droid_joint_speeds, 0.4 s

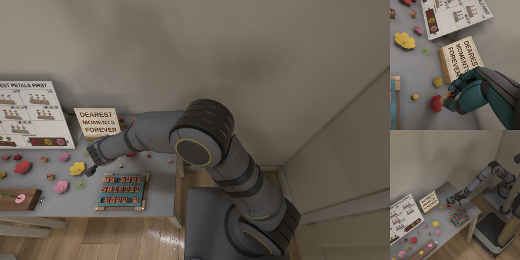R joints -52 36 22 98 -71 37 83, 307 457 126, 8 -9 -99, 80 60 1, 15, tips 13 25 104, 20 54 105, 6 53 105. Torso joints 579. Base. Head 1 57. Camera 9 161 738, 54 1 -84, 1 -100 0

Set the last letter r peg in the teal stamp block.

[-0.79, 0.57, -0.04, -0.70, 0.23, 1.07, 0.93, 1.00, 0.000, 0.000, 0.000, 0.000, 0.000, 0.000, 0.000, 0.000, 0.000, 0.000, 0.000, 0.000, 0.000, 0.00, 0.00]
